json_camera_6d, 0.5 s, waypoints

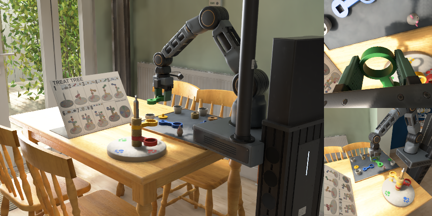R 5 -52 1796, 0 96 26, 65 20 -73, 56. Base. Camera 592, 0 -97 -25
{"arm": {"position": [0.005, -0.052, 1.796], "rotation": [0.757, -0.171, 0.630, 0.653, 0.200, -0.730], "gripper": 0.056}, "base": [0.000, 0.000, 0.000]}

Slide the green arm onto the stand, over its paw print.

{"arm": {"position": [-0.075, -0.079, 1.706], "rotation": [-0.031, -0.253, 0.967, 0.999, -0.001, 0.032], "gripper": 0.046}, "base": [0.000, 0.000, 0.000]}
